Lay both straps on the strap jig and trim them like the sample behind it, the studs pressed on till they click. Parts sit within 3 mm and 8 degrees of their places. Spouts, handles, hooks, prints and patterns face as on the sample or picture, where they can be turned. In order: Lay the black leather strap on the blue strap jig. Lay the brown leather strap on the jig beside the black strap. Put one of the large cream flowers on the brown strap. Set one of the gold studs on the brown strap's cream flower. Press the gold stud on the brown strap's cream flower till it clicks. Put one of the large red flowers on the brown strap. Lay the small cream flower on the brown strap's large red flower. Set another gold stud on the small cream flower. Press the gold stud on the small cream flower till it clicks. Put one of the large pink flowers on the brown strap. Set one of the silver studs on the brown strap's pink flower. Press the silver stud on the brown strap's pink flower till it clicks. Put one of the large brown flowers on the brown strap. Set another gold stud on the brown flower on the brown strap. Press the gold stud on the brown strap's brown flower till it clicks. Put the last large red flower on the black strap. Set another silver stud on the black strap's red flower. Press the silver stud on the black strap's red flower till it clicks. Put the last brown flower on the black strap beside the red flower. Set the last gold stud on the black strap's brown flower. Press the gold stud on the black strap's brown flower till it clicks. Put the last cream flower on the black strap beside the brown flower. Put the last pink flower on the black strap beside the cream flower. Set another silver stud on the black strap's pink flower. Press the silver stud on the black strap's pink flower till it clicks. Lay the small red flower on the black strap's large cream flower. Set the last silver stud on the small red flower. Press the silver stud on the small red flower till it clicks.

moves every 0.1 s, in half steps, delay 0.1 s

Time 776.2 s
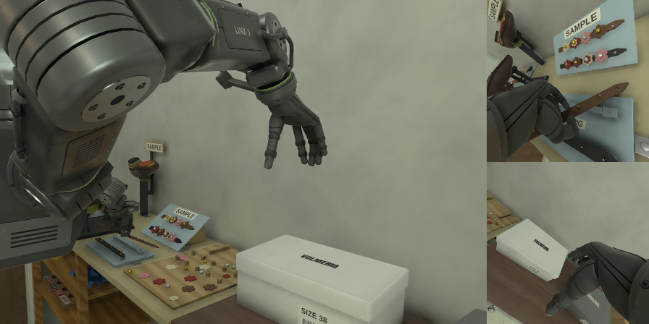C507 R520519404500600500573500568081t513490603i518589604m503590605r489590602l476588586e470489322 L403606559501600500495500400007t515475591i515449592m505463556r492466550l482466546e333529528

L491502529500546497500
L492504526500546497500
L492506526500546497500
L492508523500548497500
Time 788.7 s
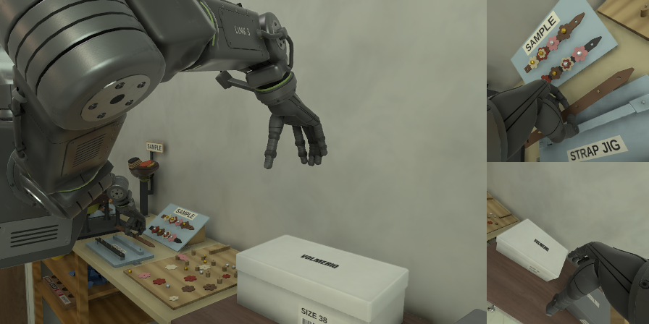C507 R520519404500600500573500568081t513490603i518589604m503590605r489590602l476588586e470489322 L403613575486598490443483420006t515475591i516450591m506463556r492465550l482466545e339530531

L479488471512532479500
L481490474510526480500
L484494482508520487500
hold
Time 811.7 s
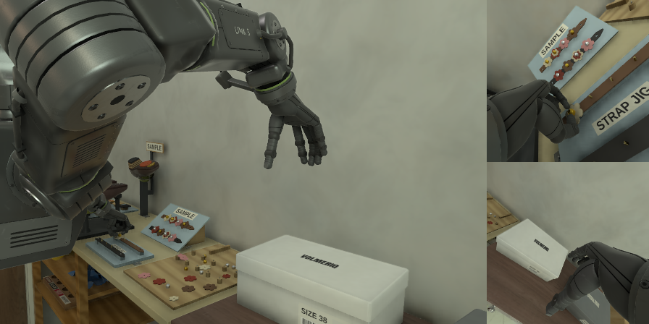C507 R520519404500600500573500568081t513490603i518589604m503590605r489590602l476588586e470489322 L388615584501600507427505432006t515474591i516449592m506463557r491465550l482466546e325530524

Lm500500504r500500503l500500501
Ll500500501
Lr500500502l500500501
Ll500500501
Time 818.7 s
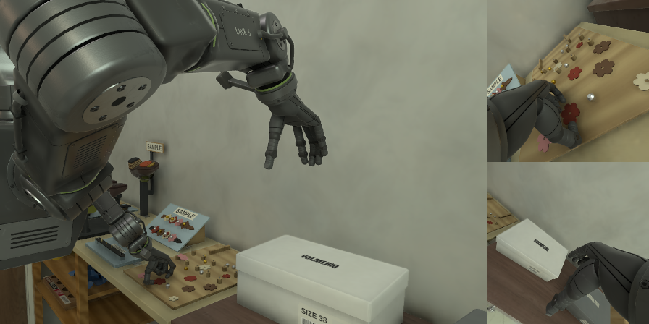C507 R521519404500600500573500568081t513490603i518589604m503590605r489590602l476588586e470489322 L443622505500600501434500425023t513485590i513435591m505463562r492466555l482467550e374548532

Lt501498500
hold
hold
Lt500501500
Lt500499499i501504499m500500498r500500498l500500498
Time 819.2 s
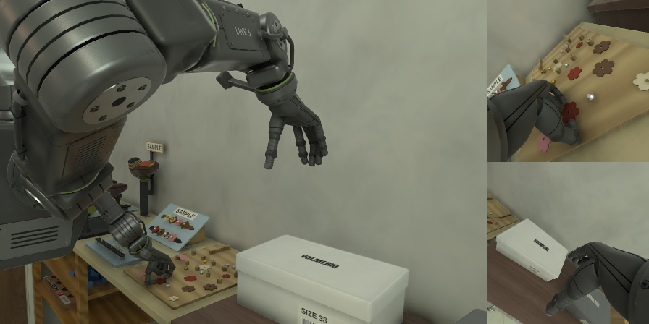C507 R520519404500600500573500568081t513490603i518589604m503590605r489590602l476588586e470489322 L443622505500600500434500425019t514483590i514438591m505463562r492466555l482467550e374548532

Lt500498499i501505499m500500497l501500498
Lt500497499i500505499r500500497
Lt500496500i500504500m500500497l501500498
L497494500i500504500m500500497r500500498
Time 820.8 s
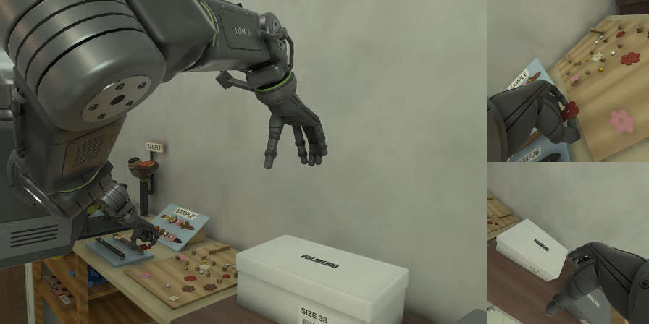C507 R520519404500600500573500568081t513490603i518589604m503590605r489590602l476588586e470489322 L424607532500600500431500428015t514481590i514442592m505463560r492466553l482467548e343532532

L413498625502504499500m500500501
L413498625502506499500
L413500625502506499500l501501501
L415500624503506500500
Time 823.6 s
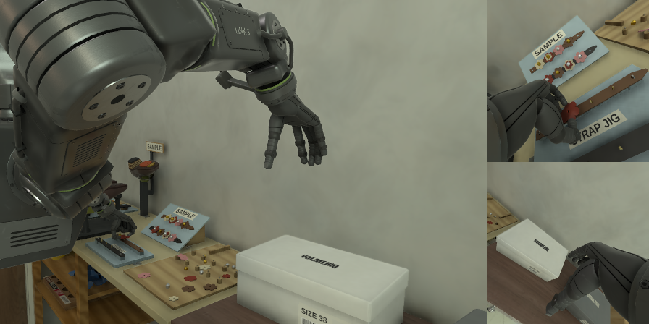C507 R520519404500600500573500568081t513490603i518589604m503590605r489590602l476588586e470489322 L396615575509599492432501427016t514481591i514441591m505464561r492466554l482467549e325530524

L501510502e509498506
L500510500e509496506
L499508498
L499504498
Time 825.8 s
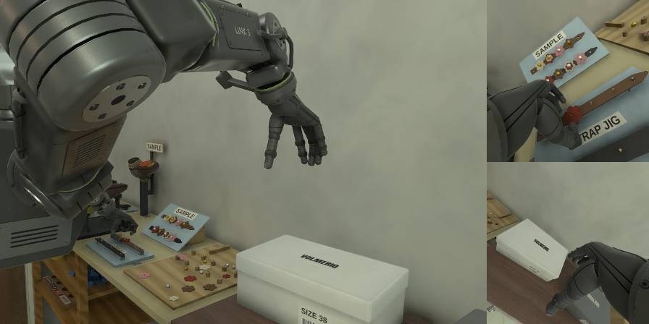C507 R520519404500600500573500568081t513490603i518589604m503590605r489590602l476588586e470489322 L396612574510599492432501427026t513487590i513435591m505464562r492466555l483468550e326529524

L560464406502504503500
L571482391504504502500
L577494382504506502500
L578498379
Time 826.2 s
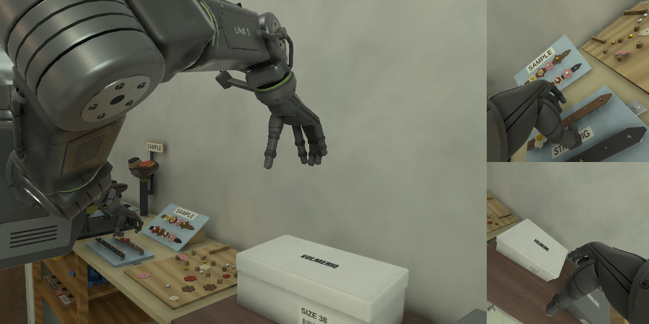C507 R520519404500600500573500568081t513490603i518589604m503590605r489590602l476588586e470489322 L406607559507599493430500428026t513487590i513435591m505464562r492466555l483468550e323528523

L579498378501506502500
L579498378502504503500e561512532
L579498378502504503500e576514536
L579498378504504502500e589518537
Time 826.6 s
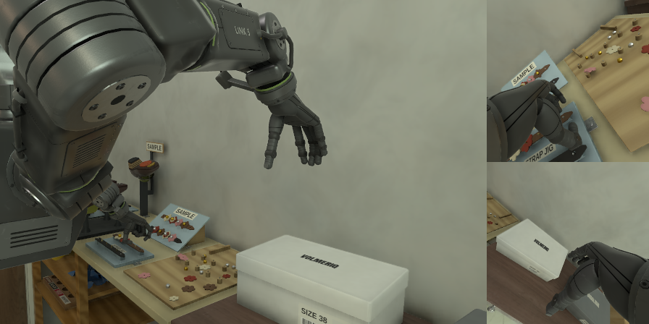C507 R520519404500600500573500568081t513490603i518589604m503590605r489590602l476588586e470489322 L419607540505600495428500430026t513487590i513435591m505464562r492466555l483468550e330530527

L579498378504506502500e600520536
L578498379
L578498379502506503500
L576500377502506503500
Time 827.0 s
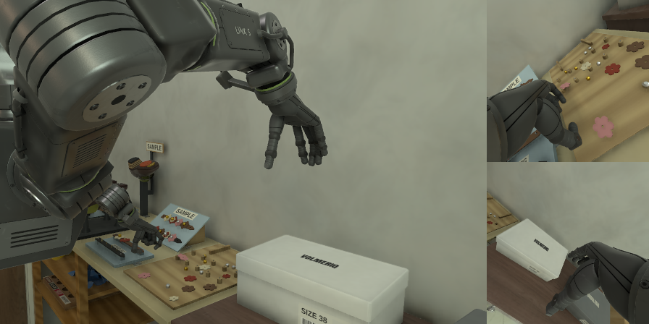C507 R520519404500600500573500568081t513490603i518589604m503590605r489590602l476588586e470489322 L432607521504600497426501432026t513487590i513435591m505464562r492466555l483468550e345533532

L578498376502506503500e644538507
L576500377e652532495
L579502378501504502500e669514483
L574514381502506503500e678494469
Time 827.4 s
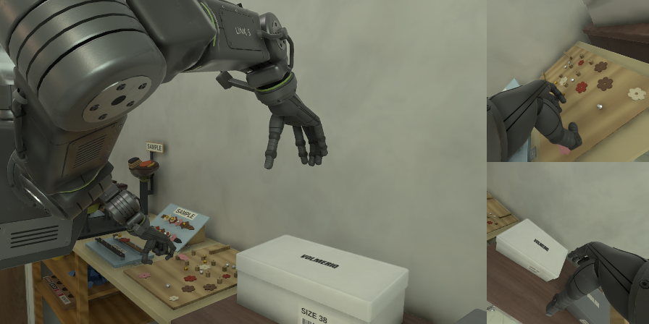C507 R520519404500600500573500568081t513490603i518589604m503590605r489590602l476588586e470489322 L445607501502600498425500434026t513487590i513435591m505464562r492466555l483468550e368539534

L571528386502506503500e679484453
L559538405504506502500e659478446
L542540429e621482449
L524532458e579484462
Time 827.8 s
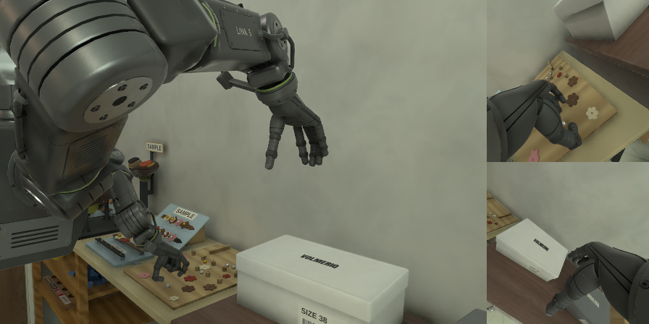C507 R521519404500600500573500568081t513490603i518589604m503590605r489590602l476588586e470489322 L456612484500600499423500436026t513487590i513435591m505464562r492466555l483468550e396538528

L510518480500502500500e539492479
hold
hold
hold
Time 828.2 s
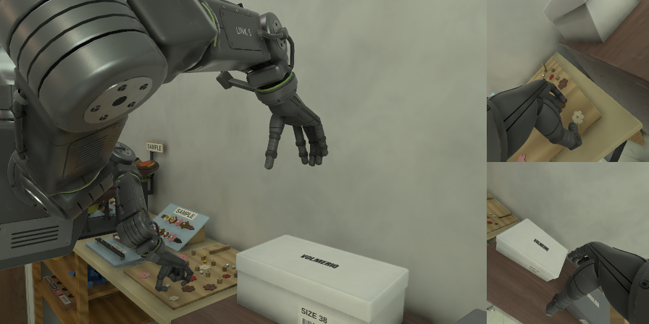C507 R520519404500600500573500568081t513490603i518589604m503590605r489590602l476588586e470489322 L458615480500600500422500437026t513487590i513435591m505464562r492466555l483468550e406536524

hold
hold
hold
L496500501
L495500504
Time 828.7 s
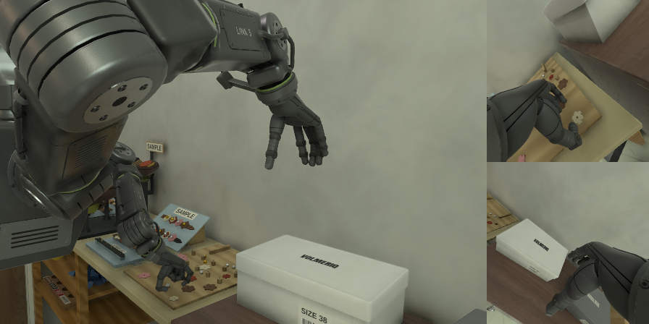C507 R521519404500600500573500568081t513490603i518589604m503590605r489590602l476588586e470489322 L459615480500600500422500437026t513487590i513435591m505464562r492466555l483468550e406536524

hold
hold
hold
hold
L497516500t501495500i501504500
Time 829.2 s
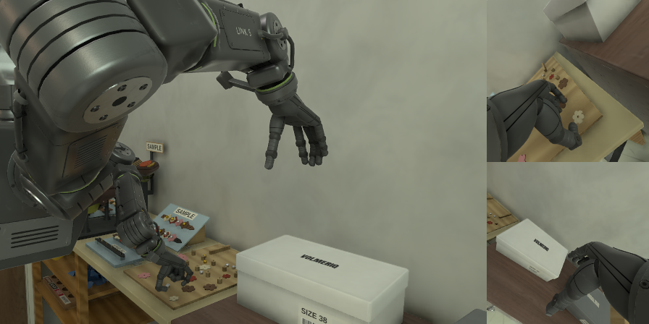C507 R521519404500600500573500568081t513490603i518589604m503590605r489590602l476588586e470489322 L458615480500600500422500437026t513487590i513435591m505464562r492466555l483468550e405536524

L497532500i501505499
L497542500t500499500i500502500
L497538500t500500499i500503499
Lt500492498i501509497m500500498r500500498l500499499
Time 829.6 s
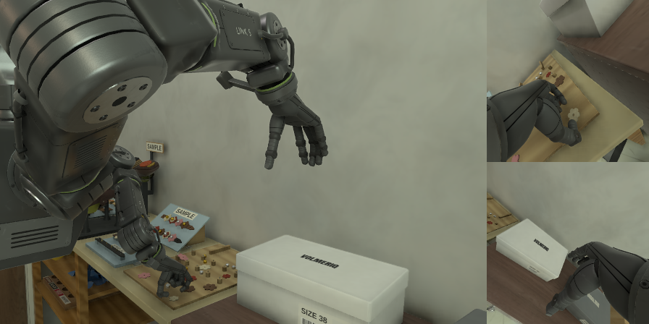C507 R521519404500600500573500568081t513490603i518589604m503590605r489590602l476588586e470489322 L458620480500600500422500437020t513484590i514438591m505464562r492466555l483468550e405539523

L496512501t500498500i500501500m500500501r500501500l500500501
Lt501495499i501505499m500500499r500500499l500499500
Lt500503501i499495502m500500501r500500501l500500501
hold
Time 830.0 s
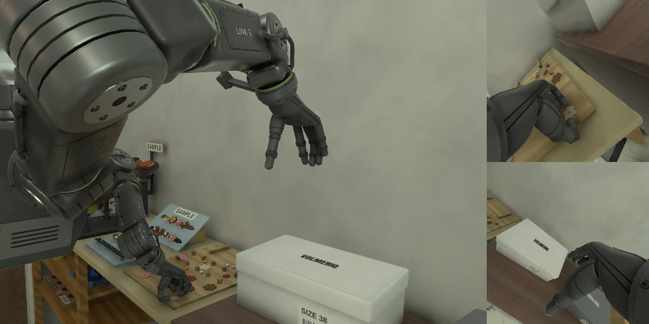C507 R521519404500600500573500568081t513490603i518589604m503590605r489590602l476588586e470489322 L458622480500600500422500437015t513480590i514442590m505464562r492466555l482467550e405542523

Lt500503501
Lt501496501i501504501
Li501504501
hold
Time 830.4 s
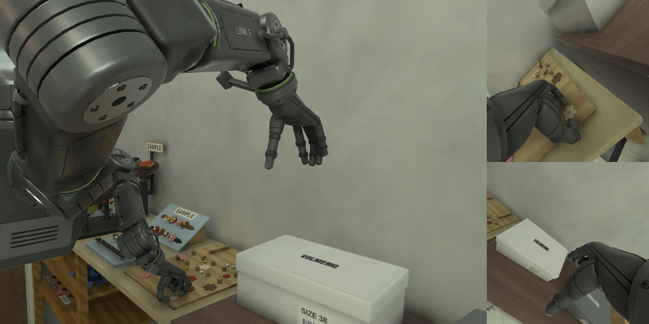C507 R521519404500600500573500568081t513490603i518589604m503590605r489590602l476588586e470489322 L458622480500600500422500437015t514480591i514442591m505464562r492466555l482467550e405542523

Lt500497499i500504500
hold
Lt500502500i500501500
Lt500500499i500503499m500500499r500500499l500500499
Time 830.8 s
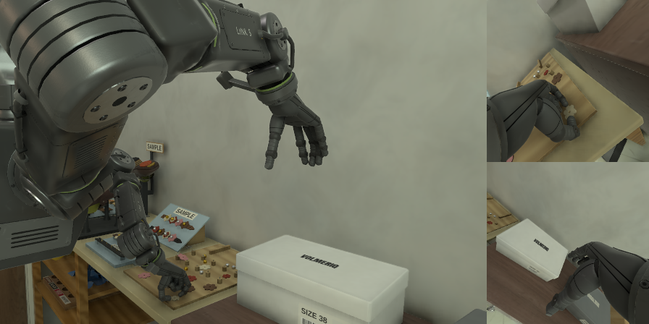C507 R521519404500600500573500568081t513490603i518589604m503590605r489590602l476588586e470489322 L458622480500600500422500437011t514477591i514444592m505464562r492466555l482467550e405541523

Lt500498499i500504498m500500497r500500497l500500498
L497496500t500496499i500505499
L497488500m500500497l501500498
L497472500i501505499m500500497r500500498l501500498e504478502
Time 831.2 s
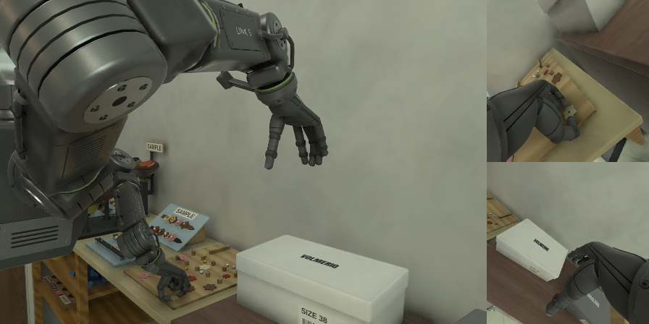C507 R521519404500600500573500568081t513490603i518589604m503590605r489590602l476588586e470489322 L458622480500600500422500437010t514477590i515446591m505464559r492466553l482467548e405541523

L497450502t501495498i501505498r500500498e500464507
L489432515m500500497r500500498l500500498e486448518
L472422540r500500498l500500498e456434535
L452430570500498500500t500496499i500503499m500500498r500500498
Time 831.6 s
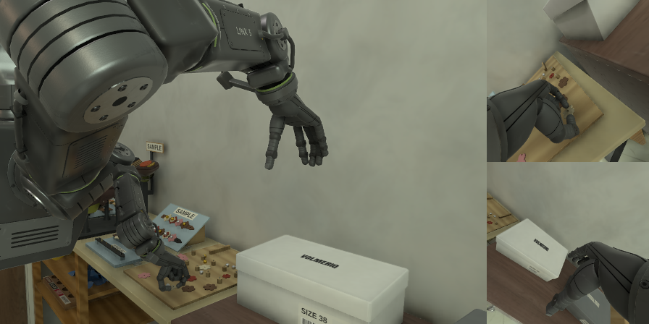C507 R521519404500600500573500568081t513490603i518589604m503590605r489590602l476588586e470489322 L457614481500600500422500437007t515475590i515448591m505463556r492466551l482467546e405537524

L435454594t500497500m500499498r500499498l500499498
L424478610t500498500i500502500m500499499l500499499e374456548
L419492616500498500500t500499500i500501500m500500501r499499500l500499500e360468538
L419496616m500500502r500500501l500500501e340492528
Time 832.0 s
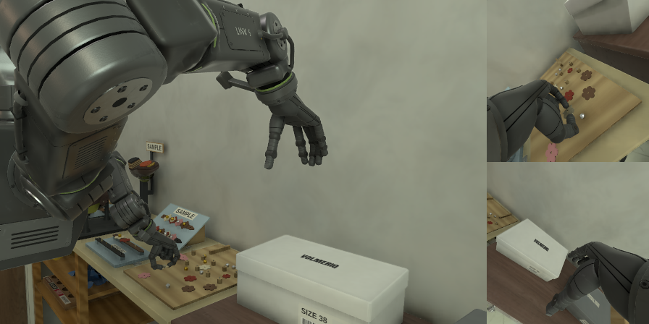C507 R520519404500600500573500568081t513490603i518589604m503590605r489590602l476588586e470489322 L448607497500600500423500437007t515475590i515448591m505463554r492465549l482466544e389527532

L419498616t500500499i500501500m500500503r500500502l500500502e325516514
L417500617501498502500i500501500m500500503r500500503l500501502e323528498
L417500620501496502500m500500503l500501502
L418500622i500501499m500500503r500500503l501501502
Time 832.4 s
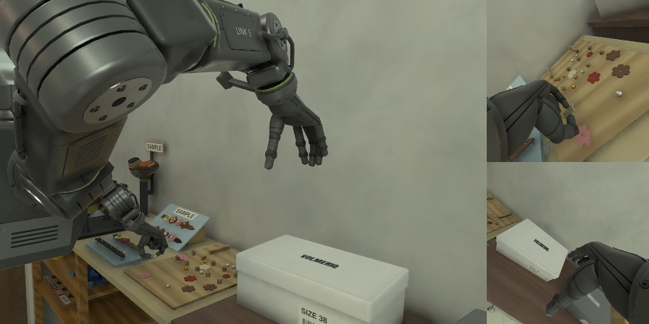C507 R520519404500600500573500568081t513490603i518589604m503590605r489590602l476588586e470489322 L435607515500600500423500436008t515475590i515447592m505463557r492465551l482466546e362528536

L418498622t500501500e369502467
L419500619502498499500m500500502l501500502e384500463
L419498619l500500501e398494463
L419498619502496499500t500498500i501503499
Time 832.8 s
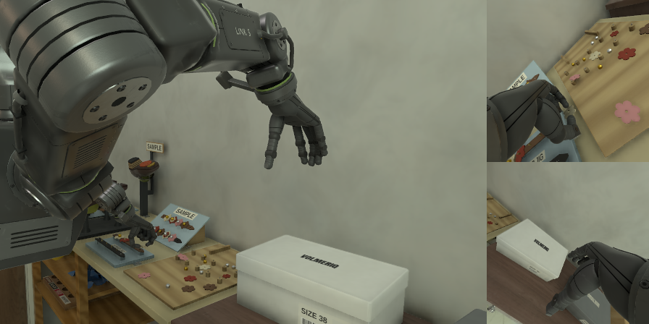C507 R520519404500600500573500568081t513490603i518589604m503590605r489590602l476588586e470489322 L424607533499600500424499435009t515476590i515447592m505463560r492466553l482467548e340528531

L419498619t500496499i501505498m500500499r500500499l500499499
L419500619t500495499m500500497r500500498l500500498
L419500619t500495498
L422502617502498499500t500497499i500502499m500500497r500500498l500500498
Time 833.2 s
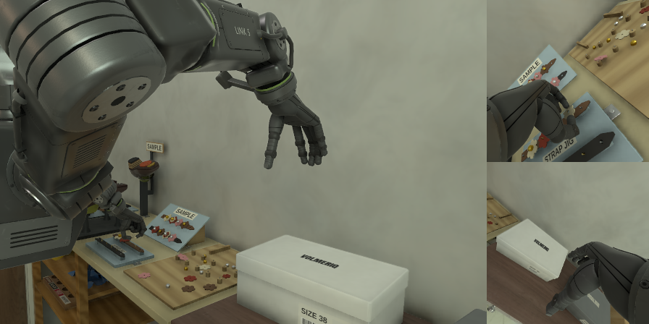C507 R520519404500600500573500568081t513490603i518589604m503590605r489590602l476588586e470489322 L409607554500600499425500434007t514476591i515449591m505463559r492465552l482467547e328527526

L424508613t500499499
L432512600503496500500i500501500m501500500
L447516576m500500502r500500501l500500501
L465514550501498502500i500501500
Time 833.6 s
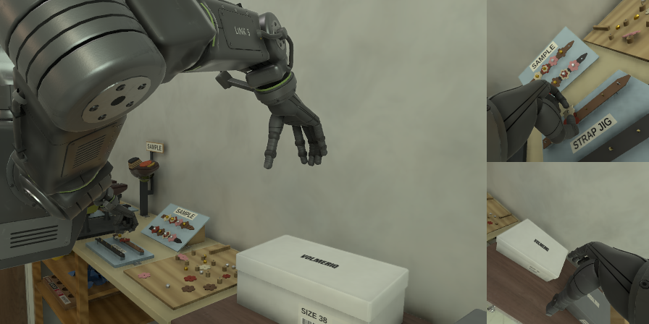C507 R520519404500600500573500568081t513490603i518589604m503590605r489590602l476588586e470489322 L397609572500600500426500433007t514475590i515448592m506463557r492465551l482467546e324527523

L482508526t501500500m499500502r500500502l500500502
Li500501499m500500502
L497500502r500500502
Lt499500500l501500501
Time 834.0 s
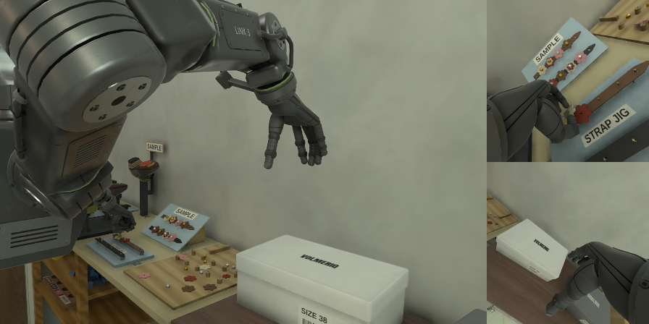C507 R520519404500600500573500568081t513490603i518589604m503590605r489590602l476588586e470489322 L394610577500600500426500433008t515476591i515447592m505463559r492466553l482467548e325528524

Lm500500501
L499500498m500500501
L500506493504502502500l500500501
L503514488506504505500m500500501
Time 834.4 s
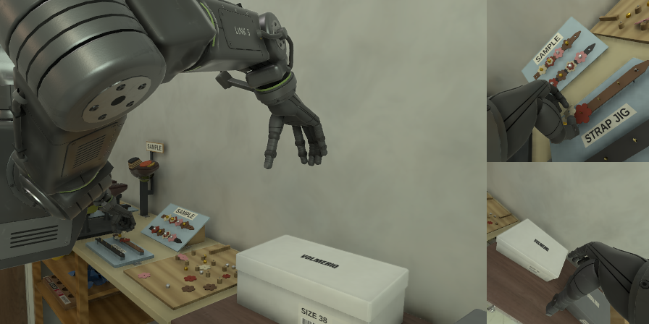C507 R520519404500600500573500568081t513490603i518589604m503590605r489590602l476588586e470489322 L394610577500600500426500433009t514476591i515447592m505463560r492466554l482467549e325528524

L505520484508506507500r500501501
L507520485508506507500
L506516491
L502512496
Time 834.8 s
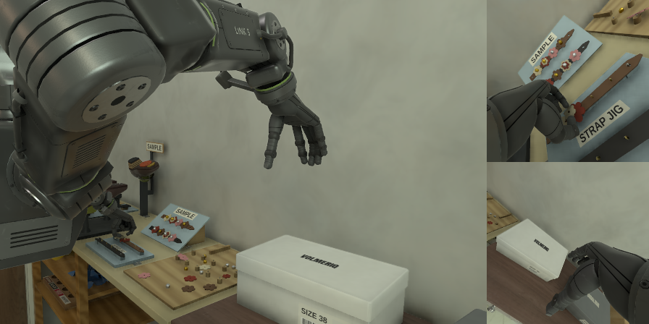C507 R520519404500600500573500568081t513490603i518589604m503590605r489590602l476588586e470489322 L395613575497600504424500434009t514477591i515447592m505464561r492466555l482467549e326528525

L501510502
L500508503r500500499
L500508503
L500506500
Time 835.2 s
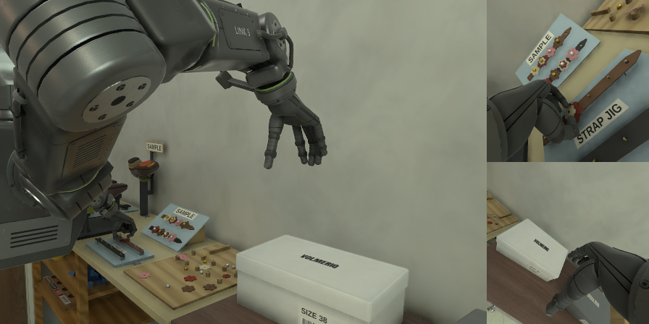C507 R520519404500600500573500568081t513490603i518589604m503590605r489590602l476588586e470489322 L395615576496600505424500435009t514477591i515447592m505464561r492466554l482467549e328529526

L499504498t500498499m500500499l500500499
hold
hold
hold
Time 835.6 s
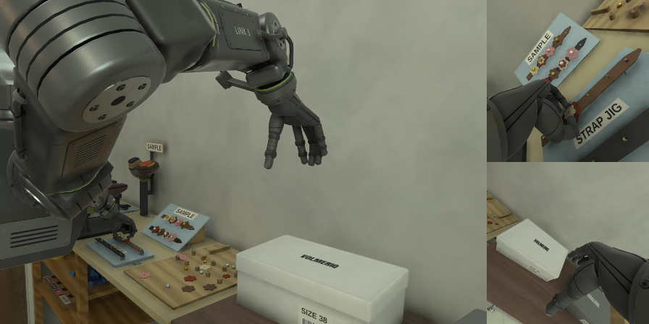C507 R520519404500600500573500568081t513490603i518589604m503590605r489590602l476588586e470489322 L395616576496600505424500435009t514477591i515447592m505464560r492466554l482467549e328529526

Li500502499m500500499r500499499
Ll500500499
L500500497
Lt500497499m500500499r500500499
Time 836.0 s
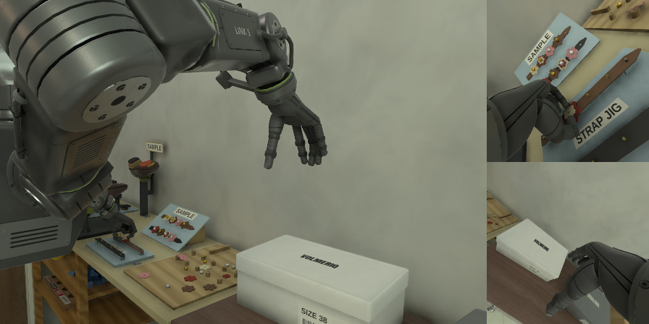C507 R520519404500600500573500568081t513490603i518589604m503590605r489590602l476588586e470489322 L395616576496600505424500435009t514476591i515447591m506464560r492466553l482467548e328529526

Lt501497499
Li500502500
Ll500500499
hold
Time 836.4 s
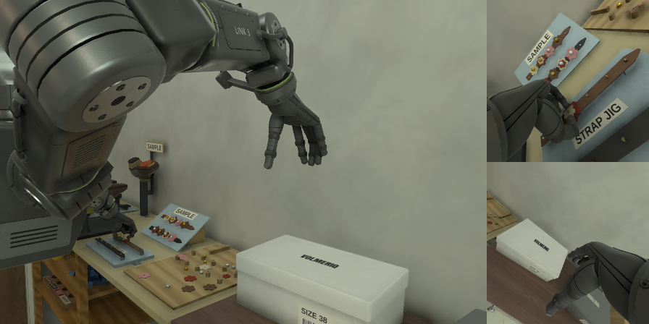C507 R520519404500600500573500568081t513490603i518589604m503590605r489590602l476588586e470489322 L395616575496600505424500435008t514476591i515447591m506463559r492466552l482467548e328529526

Lt500498499
Lt500499500i500501500
Lt500501500i500499500l500500501
Lt500502500i500498500
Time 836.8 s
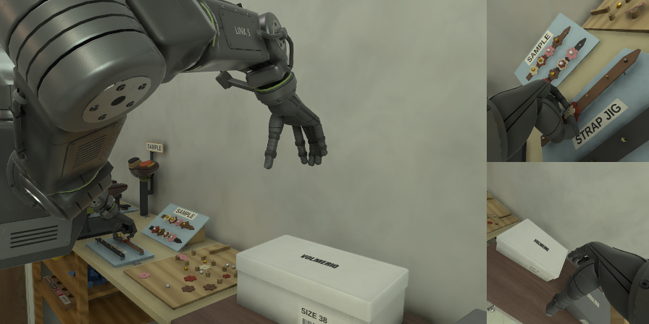C507 R520519404500600500573500568081t513490603i518589604m503590605r489590602l476588586e470489322 L395616575496600505424500435008t515476591i515448592m506464559r492466552l482467547e328529526

Lt500503500i500497500
Lt499503500i499497500
Lt499504500i499496500
Li499496500
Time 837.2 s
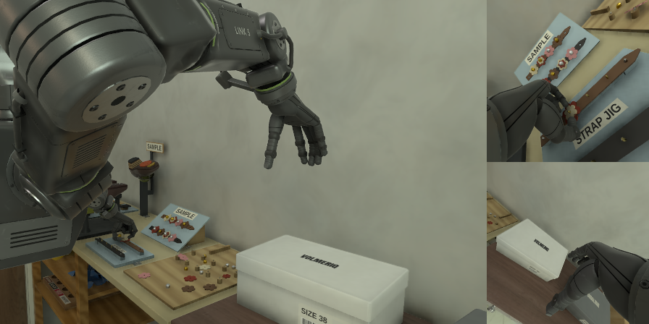C507 R520519404500600500573500568081t513490603i518589604m503590605r489590602l476588586e470489322 L395616575496600505424500435012t514479591i515445591m506464559r492466552l482467548e328529526

Lt500501500i500498500
hold
L499496498
L499480498
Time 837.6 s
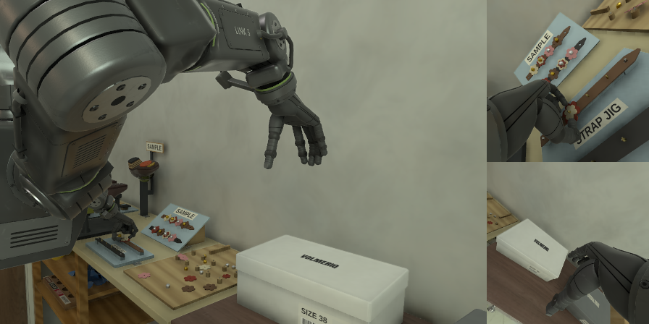C507 R520519404500600500573500568081t513490603i518589604m503590605r489590602l476588586e470489322 L395616575496600505424500435016t514481591i514442591m506464559r492466552l482467548e328529526

L504462495i500499500m500500501r500500501
L525448480m500500502r500500502l500500501
L551446458m500500503
L580460437499498498500r500500502l501500502
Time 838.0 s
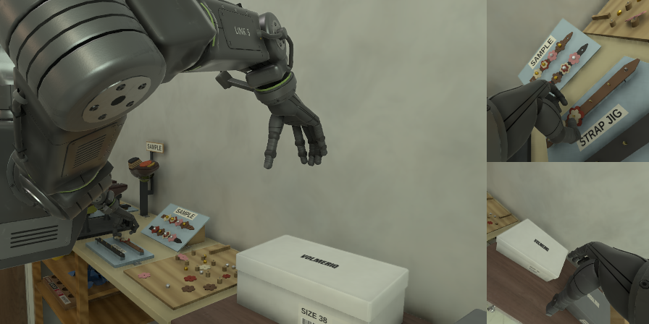C507 R520519404500600500573500568081t513490603i518589604m503590605r489590602l476588586e470489322 L397611574496600505424500435016t514481591i514441592m506464560r492466554l482467548e326528525

L599476422
L611490414498498497500m500500501
L613496410e572502534
L614498409498498497500
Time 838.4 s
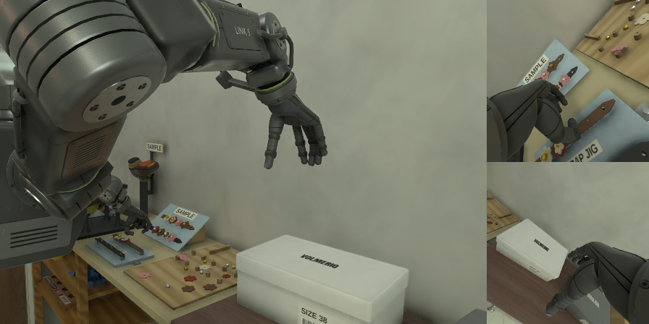C507 R520519404500600500573500568081t513490603i518589604m503590605r489590602l476588586e471489322 L413607562496600504425500434016t514481591i514441592m506464562r492466555l482467550e331528527

L612498409498498497500
L614498409
L613500410498500497500
L614502409498500497500e616516519
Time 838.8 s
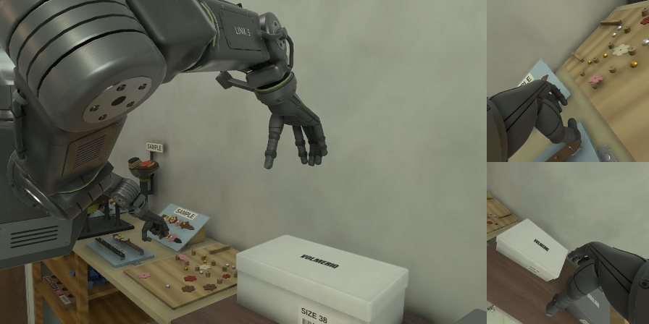C507 R520519404500600500573500568081t513490603i518589604m503590605r489590602l476588586e470489322 L432607548497600503425500434016t514481591i514441592m506464562r492466555l482467550e345529533

L612506409498498497500e621514513
L608516414498498497500
L600528420498498497500
L577536436
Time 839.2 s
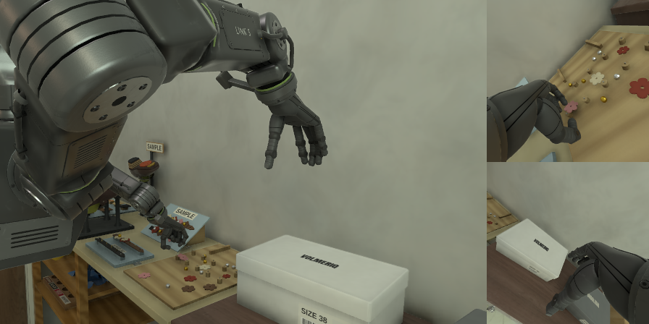C507 R520519404500600500573500568081t513490603i518589604m503590605r489590602l476588586e470489322 L450609534499600501426500433016t514481591i514441592m506464562r492466555l482467550e364532535

L553536454498500497500
L528526474
hold
hold
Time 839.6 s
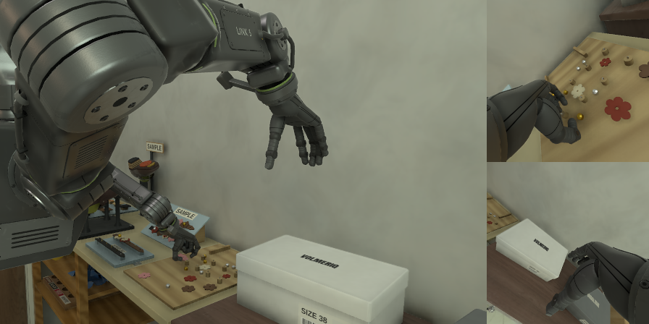C507 R521519404500600500573500568081t513490603i518589604m503590605r489590602l476588586e470489322 L459614527499600500426500433016t514481591i514441592m506464562r492466555l482467550e376537534

hold
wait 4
L497498502
hold
hold
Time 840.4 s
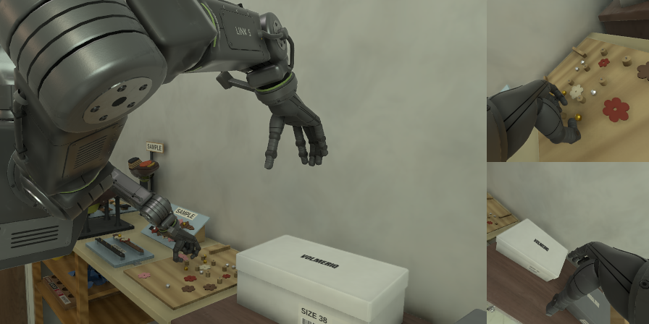C507 R520519404500600500573500568081t513490603i518589604m503590605r489590602l476588586e470489322 L459614526500600500426500433016t514481591i514441592m506464562r492466555l482467550e377538534

hold
L497516500t500497500i500503500
L496534498t500497499i500503499
L496542498t501491497i501508497m500500498r500500499l500500499
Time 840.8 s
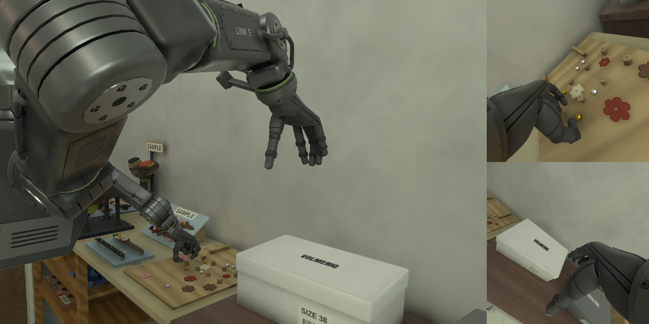C507 R520519404500600500573500568081t513490603i518589604m503590605r489590602l476588586e470489322 L459615526500600500426500433015t514480591i514442592m506464562r492466555l482467550e377538534

L497538500t500499500i500501500m499500500r499500500l500501500
L497524500t501495499i501505499m500500499r500500499l500500499
Lt500503502i500497502m500500501r500500501l500500501
Lt500502501
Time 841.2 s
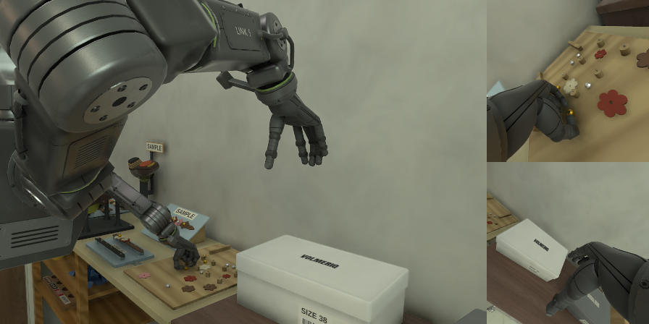C507 R521519404500600500573500568081t513490603i518589604m503590605r489590602l476588586e470489322 L459621526500600500426500433007t515475590i515447590m505464561r492466555l482467549e378542533

Li499497501
hold
hold
Lt500495500i500505500
hold
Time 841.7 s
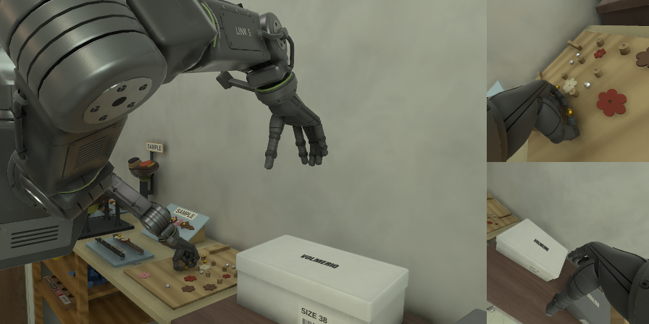C507 R521519404500600500573500568081t513490603i518589604m503590605r489590602l476588586e470489322 L459621526500600500426500433011t514477591i514444592m505464562r492466556l482467550e378542533

hold
Li500505500
Li501505500
Lt500499500i501505500
